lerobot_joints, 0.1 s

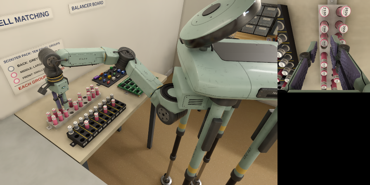R joints 51 111 -78 88 -69 103 -16, 746 -30 96, -1 0 -100, 85 -53 -1, 27. Torso joints 549. Base. Camera 390 609 668, -1 -80 -60, -100 -2 4
{"j1.pos": 50.8, "j2.pos": 110.9, "j3.pos": -77.7, "j4.pos": 87.5, "j5.pos": -68.7, "j6.pos": 102.5, "j7.pos": -16.3, "grip.pos": 23, "t1.pos": 548.8, "forward.pos": 0.0, "left.pos": 0.0, "turn_left.pos": 0.0}

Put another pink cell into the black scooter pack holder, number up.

{"j1.pos": 50.9, "j2.pos": 110.8, "j3.pos": -77.8, "j4.pos": 87.9, "j5.pos": -68.9, "j6.pos": 102.3, "j7.pos": -16.1, "grip.pos": 23, "t1.pos": 548.7, "forward.pos": 0.0, "left.pos": 0.0, "turn_left.pos": 0.0}
